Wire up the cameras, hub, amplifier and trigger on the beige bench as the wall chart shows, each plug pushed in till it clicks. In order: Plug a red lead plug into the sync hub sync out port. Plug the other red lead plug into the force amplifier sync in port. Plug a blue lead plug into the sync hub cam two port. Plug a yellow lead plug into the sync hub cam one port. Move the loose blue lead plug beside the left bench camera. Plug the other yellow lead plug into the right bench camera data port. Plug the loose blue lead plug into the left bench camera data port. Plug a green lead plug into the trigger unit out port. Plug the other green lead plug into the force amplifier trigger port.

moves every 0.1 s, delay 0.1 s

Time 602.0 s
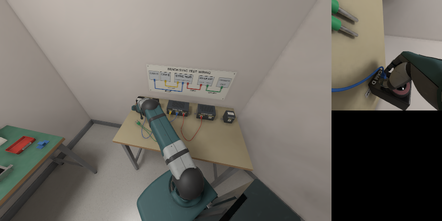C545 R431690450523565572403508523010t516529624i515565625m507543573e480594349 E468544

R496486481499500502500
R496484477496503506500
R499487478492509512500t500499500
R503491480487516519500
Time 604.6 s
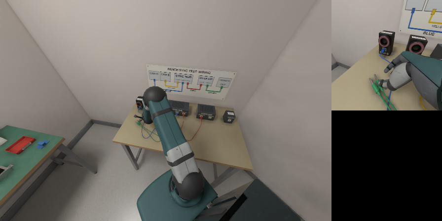C545 R440689414442581511519500598015t515526624i515568625m507543574e488571342 E468544

R487513483502504513500
R486514482502504514500
R489515485502503511500
R493514491501502508500
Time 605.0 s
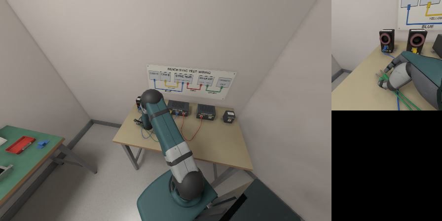C545 R435693408431571516524501597016t515525624i515569625m507543574e483576343 E468544

R496514496
R498512499
R500509499i499501500
Rt500505500
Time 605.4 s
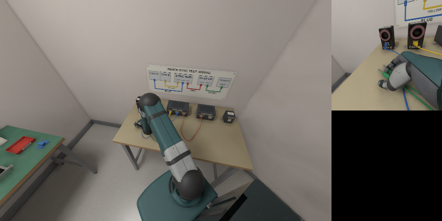C545 R433698406426565518525501597016t515525624i516569625m507543574e481582345 E468544

hold
hold
Rt500504500
Rt500504500
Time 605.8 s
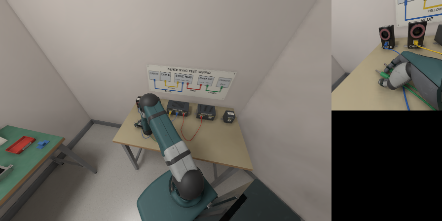C545 R433698406426565519525501597011t515529624i516567625m507543574e481583345 E468544

hold
Rt500504500
Rt500504500
hold
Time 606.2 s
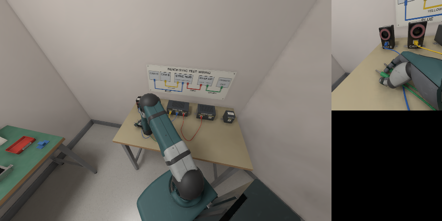C545 R433698406427565519525501597007t515533624i516567625m507543574e481583345 E468544

Rt500504500
Rt500504500
hold
Rt500504500
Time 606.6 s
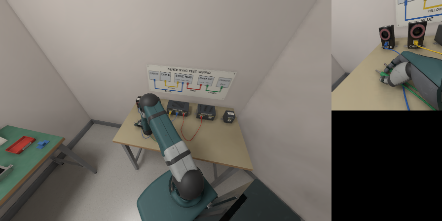C545 R433698406427565519525501597002t516538624i516567625m507543574e481583345 E468544

Rt500504500
Rt499500500i499501500
Rt500503498i500497499m500500499
Rt500507497i500492498m500500497
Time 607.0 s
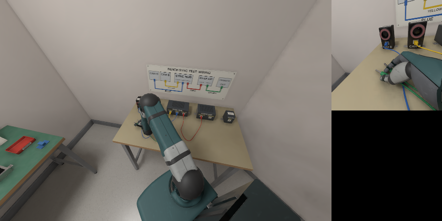C545 R433698406427565519525501597000t516540625i516567625m507543574e481583345 E468544

Rt501510496i500490498
Rm500500497
Rm500500497
Rm500500497
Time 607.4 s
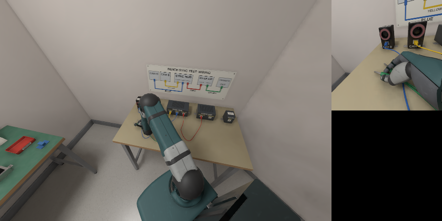C545 R433698406426565519525501597000t516542623i516565625m507544571e481583345 E468544

Rm500500497
Rm500500497
R500502499t501510497i501490497m500500497
R500495500t501513495i501487496m500500497
R500487500i501486496m500500497
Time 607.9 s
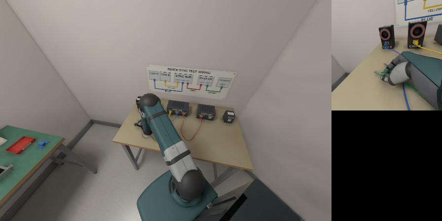C545 R433698406426565518525501597000t516542623i516565625m507544567e481582345 E468544

R499481500t501511496i501488497
R500482499t502506498i501493498m500501498
R500489500t502504499i501495499
hold
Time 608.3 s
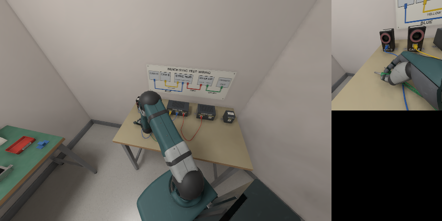C545 R433692406427565518525502597000t515542623i515565625m507544564e482577342 E468544

Rt501505498
Ri500494498
hold
hold
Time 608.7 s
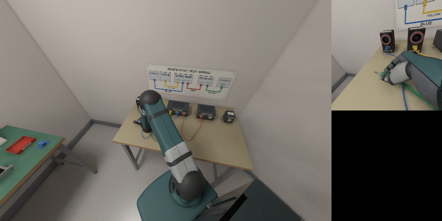C545 R433691406427566518525502597000t516542624i516565625m507545563e482576342 E468544

hold
R499507494500499500500
R498514490
R498518491500499500500
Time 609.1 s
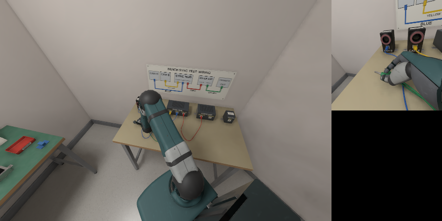C545 R433692405427566518525502597000t516541624i515565625m507545563e482577342 E468544

R498515496
R500510499
R500503500
hold
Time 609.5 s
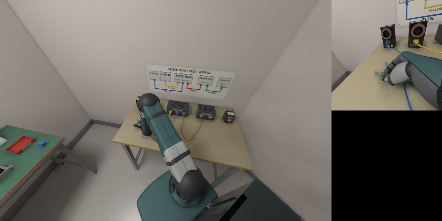C545 R433698403426566517524502597000t516541624i515565625m507545563e480581343 E468544

Rt499506499i501494499
Rt500504499i501495499
Rt500502500i500498500
Rt501499500i500501500
